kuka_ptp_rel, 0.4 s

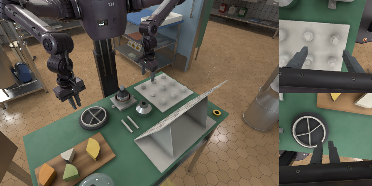R joints 113 44 -127 83 -71 18 104, 546 -322 1009, 1 0 -100, 39 -92 1, 13. L joints 108 28 -120 106 -65 9 84, 448 114 964, 0 0 -100, -99 -15 0, 81. Torso joints 788. Base. Camera 1101 -290 1505, -66 35 -67, 47 88 0

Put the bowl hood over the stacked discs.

R: PTP_REL {A1 0.31, A2 0.35, A3 0.08, A4 0.72, A5 -0.13, A6 -0.27, A7 0.31}
L: PTP_REL {A1 0.16, A2 0.32, A3 0.04, A4 0.57, A5 -0.03, A6 -0.20, A7 0.21}
SET_base({forward 58.1, left 5.1, turn_left -6.12})
